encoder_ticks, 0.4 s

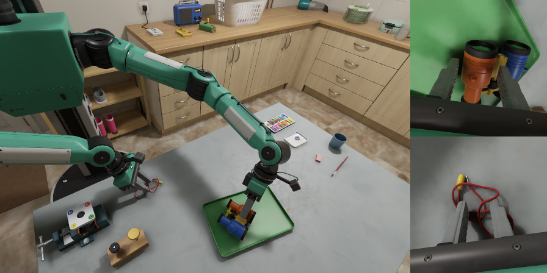R joints 95 -11 -115 83 -98 38 -148, 515 279 22, 17 46 -87, 94 -35 -1, 28. L joints 71 53 -70 46 107 -75 19, 733 550 37, 26 -42 -87, 47 -73 50, 51. Torso joints 573. Camera 934 281 637, -64 33 -69, 41 91 5
3128,1926,742,2990,935,2484,360,28,2855,2653,1252,2571,3264,1200,2259,51,573

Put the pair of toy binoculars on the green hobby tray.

3183,1976,770,3074,947,2508,382,68,2889,2690,1267,2604,3253,1155,2277,80,573
